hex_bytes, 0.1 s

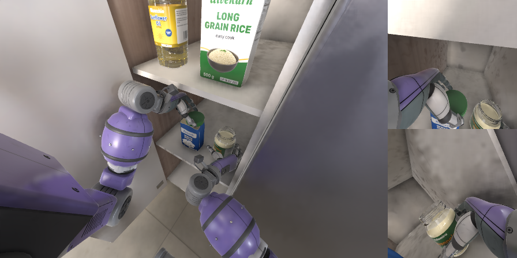R 120 452 340, 2 34 94, 100 -3 -1, 96, tips 15 -12 123, 21 106 124, 4 106 125, -13 107 122. L 3 322 387, 61 79 -2, -6 3 -100, 45, tips 14 -5 125, 15 -85 126, 6 -45 63, -10 -43 56. Camera 508, 0 71 70, 100 0 0

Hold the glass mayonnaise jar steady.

80C81884F81E81781000080181980D8007E780D8007D98008007DA800858829888833820825AFD800800800800800800800800800800800800
